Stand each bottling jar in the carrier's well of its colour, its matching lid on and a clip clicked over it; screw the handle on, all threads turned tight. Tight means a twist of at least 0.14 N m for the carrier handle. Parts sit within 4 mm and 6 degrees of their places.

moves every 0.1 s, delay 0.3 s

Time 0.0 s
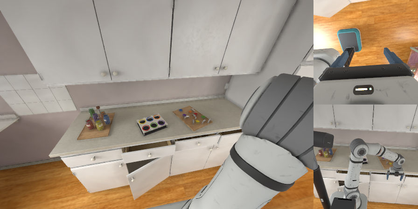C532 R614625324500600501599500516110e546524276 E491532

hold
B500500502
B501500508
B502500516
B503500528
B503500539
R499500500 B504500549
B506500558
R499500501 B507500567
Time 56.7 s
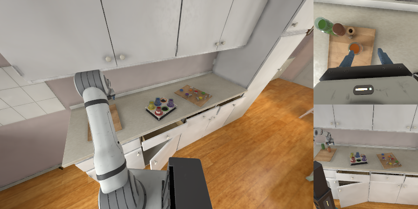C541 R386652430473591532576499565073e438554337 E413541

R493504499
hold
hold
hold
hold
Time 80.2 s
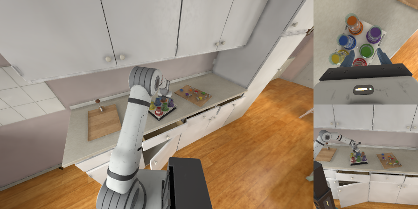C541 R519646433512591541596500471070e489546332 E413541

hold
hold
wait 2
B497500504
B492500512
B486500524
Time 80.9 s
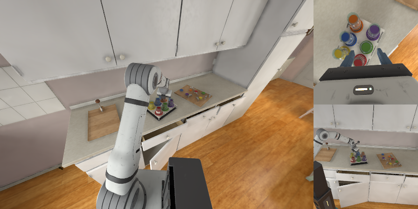C541 R518644431512591540596500471070e488544330 E413541

R500500500 B481499536
B475499548
R499500501 B469498558
B464497568
B461496577
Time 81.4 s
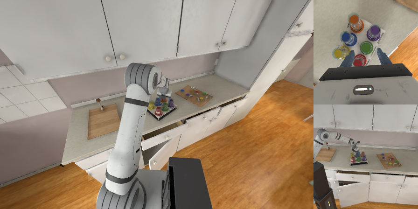C541 R518644431512591540596500471070e489544330 E413541

R499500499 B457494584
R499500500 B453491587
B452491589
B452490589
B449486583
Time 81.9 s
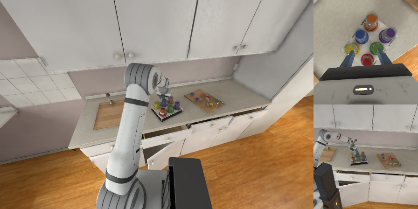C541 R518644431512591541596500471070e488544330 E413541

B449484577
B453488572
B455485568
B456480555
B460481557
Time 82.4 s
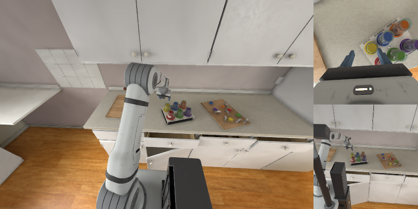C541 R517645431512591540596500471070e488545330 E413541

B463481557
R495495497 B464476545
B468475539
B473477536
B475474525
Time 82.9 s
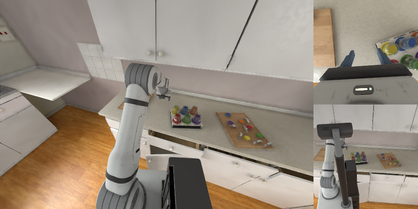C541 R518644432512590541596500471070e489544331 E413541

R501499499 B479472512
R505504503 B485473505
R499499499
B492472486
B489472484
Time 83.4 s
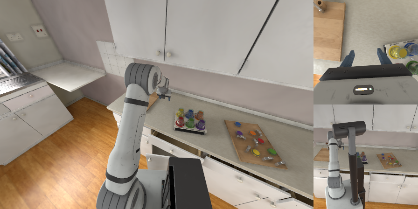C541 R518645431512591540596500471070e487545330 E413541

B483472477
R502499499 B477473466
B472474455
B468475444
R501500500 B463476434
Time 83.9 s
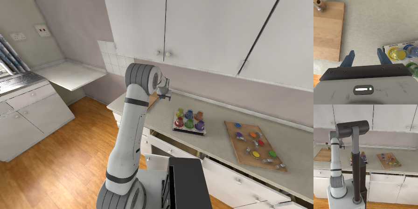C541 R519644431512591540596500471070e490545330 E413541

R501500500 B458478426
R502500499 B455480420
B452482415
R500500500 B450484412
B449487410
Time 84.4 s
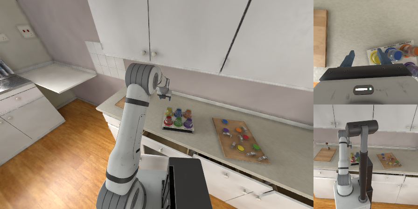C541 R519644431512591540596500471070e492545330 E413541

B448489408
B447492407
B448494408
B451496408
R499500500 B453499412
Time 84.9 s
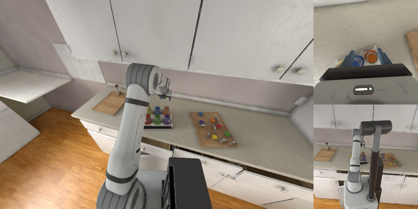C541 R519645431512591540596500471070e493545330 E413541

B456501420
B461503429
B466504437
B470506451
R499499499 B476508465
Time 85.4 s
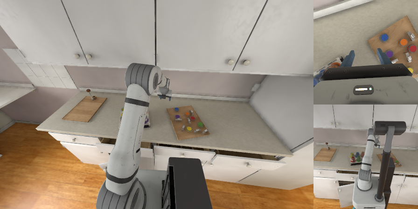C541 R519644431512591541596500471070e488544331 E413541

R498499499 B482508476
B488510488
R497500501
hold
hold
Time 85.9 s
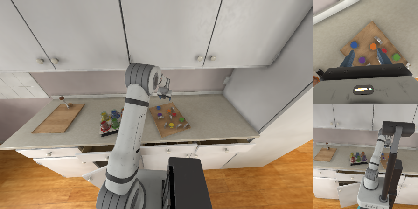C541 R519644431512591540596500471070e489544330 E413541

hold
R502500499
hold
hold
hold
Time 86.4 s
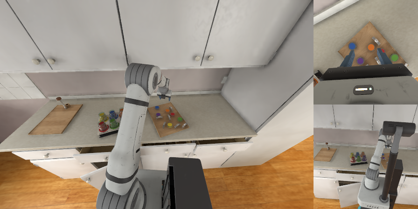C541 R518644431512591540596500471070e488544330 E413541

R498504498498498501500 B500500500
R494510496496497501500
R490520494493494501500
R487527491489491502494
R485531489487490503500
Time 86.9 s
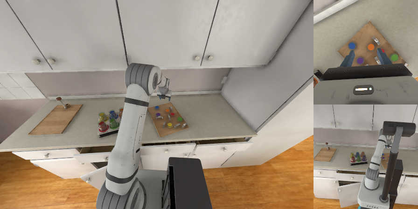C541 R517646430510592538596500473070e489545331 E413541

R483532488487490503500
R484533488487489502500
R485532488487489501500
R486529489487490500500
R488524491489492500500
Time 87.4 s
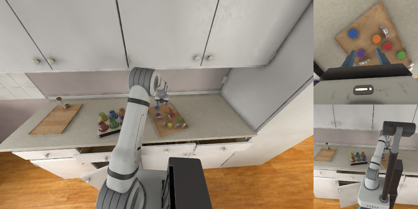C541 R509663425501598517600500492064e489553340 E413541

R492518493493494500500
R495511496496497500500
R498504498498499500500
hold
hold
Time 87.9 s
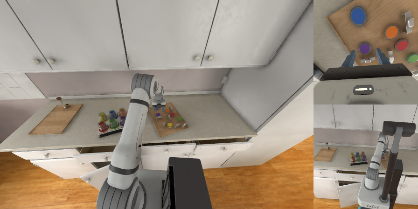C541 R504675420500600501600500505064e487561346 E413541

hold
R500508500
R499516500
R499518500
R500514500
R500508499
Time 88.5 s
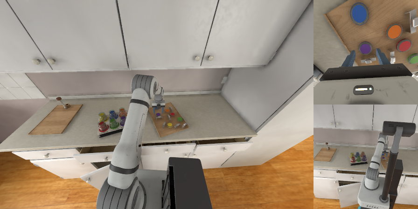C541 R504679420500600500600500505064e488563348 E413541

hold
hold
R500499500500500500476
hold
hold
hold
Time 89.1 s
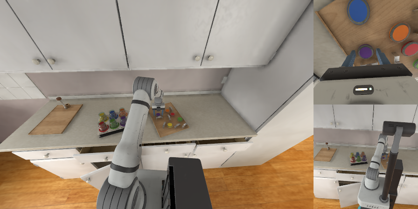C541 R504682420500600500600500505064e488565349 E413541

hold
hold
hold
R500500500500500500490
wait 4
R500493500
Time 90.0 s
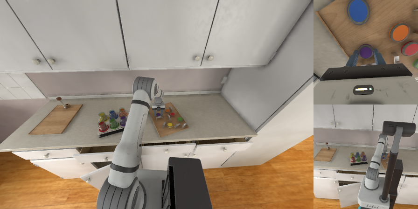C541 R504682420500600500600500505047e488566349 E413541

R498484500
R491473499500498500500
R482465498500497500500
R471464496500496500500
R463469492499496500500
R459475488499496500500
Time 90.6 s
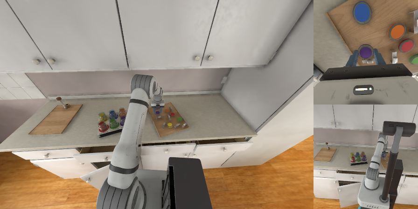C541 R500672419500600500600500508047e485559345 E413541

R458478486500496500500
R457480483500497500500
R456481481500497501500
R456483481500496501500
R457484481500496500500
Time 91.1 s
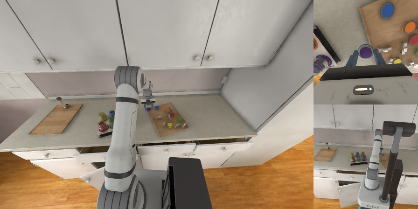C541 R478658413501600500599499515047e473547336 E413541

R456487480499496500500
R455490480499496500500
R455494480500496500500
R455498480500496501500
R459502481500497501500
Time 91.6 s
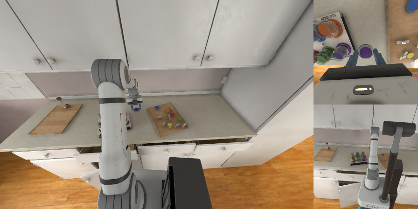C541 R454650402501600500598499522047e462539326 E413541

R465506484500497500500
R475507489
R485505494500499501500
R494502498
hold
